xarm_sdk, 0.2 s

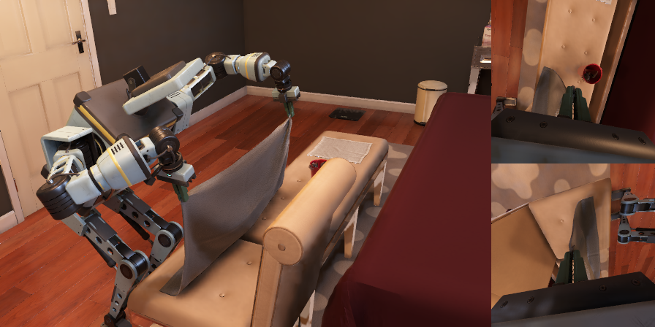R 521 -235 872, 1 27 -96, -100 3 0, 4. L 515 594 874, 14 21 -97, 99 -1 14, 4. Camera 1291 -1218 1546, -44 79 -42, 88 47 -4
right.set_servo_cartesian([520.8, -234.5, 872.2, -180.0, 15.6, -91.8])
right.set_gripper_position(33)
left.set_servo_cartesian([515.2, 593.8, 873.6, 171.7, -12.0, 91.4])
left.set_gripper_position(33)

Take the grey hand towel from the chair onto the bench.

right.set_servo_cartesian([542.8, -235.2, 847.2, -179.7, 15.6, -91.8])
right.set_gripper_position(31)
left.set_servo_cartesian([542.2, 593.5, 843.6, 171.3, -11.4, 91.4])
left.set_gripper_position(0)
